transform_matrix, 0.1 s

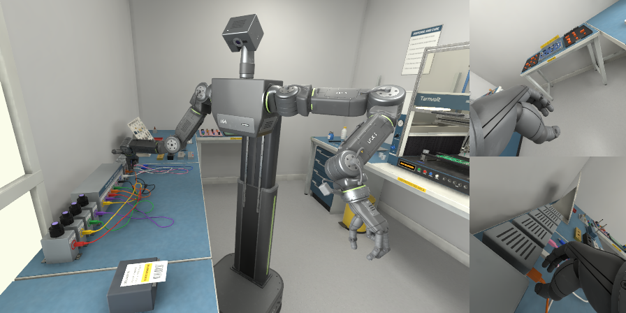R 221 -717 872, 6 -5 -100, -67 -74 0, 28, tips 13 19 105, 20 59 105, 5 59 105, -8 34 55, -18 33 49. L 360 559 1032, 8 -2 -100, -29 -96 0, 26, tips 13 -20 104, 20 -59 106, 5 -59 105, -8 -34 56, -18 -33 50. Base. Camera 903 563 1394, -77 -55 -31, -59 81 4
right matrix: 0.739 -0.671 0.059 0.221 -0.669 -0.741 -0.050 -0.717 0.077 -0.002 -0.997 0.872; gripper: 0.028; thumb: 0.013 0.019 0.105; index: 0.020 0.059 0.105; middle: 0.005 0.059 0.105; ring: -0.008 0.034 0.055; little: -0.018 0.033 0.049
left matrix: 0.952 -0.294 0.083 0.360 -0.294 -0.956 -0.022 0.559 0.086 -0.003 -0.996 1.032; gripper: 0.026; thumb: 0.013 -0.020 0.104; index: 0.020 -0.059 0.106; middle: 0.005 -0.059 0.105; ring: -0.008 -0.034 0.056; little: -0.018 -0.033 0.050
base: 0.000 0.000 0.000

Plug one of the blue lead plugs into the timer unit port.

right matrix: 0.733 -0.677 0.062 0.187 -0.675 -0.736 -0.058 -0.689 0.085 0.001 -0.996 0.889; gripper: 0.027; index: 0.020 0.060 0.105; ring: -0.008 0.034 0.056
left matrix: 0.952 -0.295 0.084 0.360 -0.294 -0.956 -0.024 0.559 0.087 -0.002 -0.996 1.032
